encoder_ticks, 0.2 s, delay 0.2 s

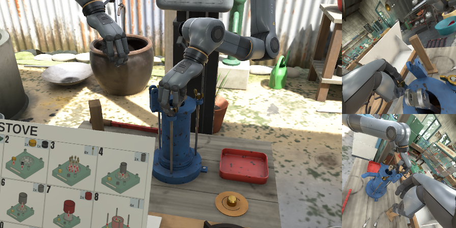R joints 113 95 -129 137 89 -24 4, 468 -186 343, 0 1 -100, 60 80 0, 23, tips 17 27 123, 25 66 124, 6 67 124, -13 40 66. L joints 24 12 -33 103 17 -73 11, 583 1 260, 7 -4 -100, -83 55 -8, 8, tips 16 -33 123, 25 -59 125, 6 -58 124, -13 -40 58. Torso joints 673. Base. Camera 1312 126 685, -85 -15 -51, -17 98 0
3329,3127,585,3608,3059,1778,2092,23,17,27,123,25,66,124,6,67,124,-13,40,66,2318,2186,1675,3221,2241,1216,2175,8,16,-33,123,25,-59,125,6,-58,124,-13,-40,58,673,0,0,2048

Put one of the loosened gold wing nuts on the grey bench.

3331,3128,585,3609,3061,1776,2091,23,17,27,123,25,66,124,6,67,125,-13,40,66,2328,2195,1665,3229,2232,1207,2210,0,19,-52,116,24,-48,121,6,-50,121,-13,-42,57,672,0,0,2048
